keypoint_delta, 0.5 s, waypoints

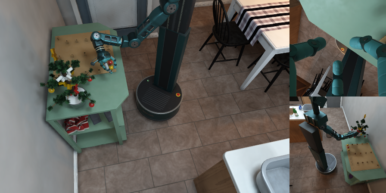R -223 1084 911, 34 92 -19, -14 25 96, 45, tips 0 -31 153, 27 16 153, -27 15 153. Base. Camera 2048, 2 85 53, 100 -2 0

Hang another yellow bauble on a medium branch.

R462512617479506498526489490t500500500i500500500m501500500 B500500500
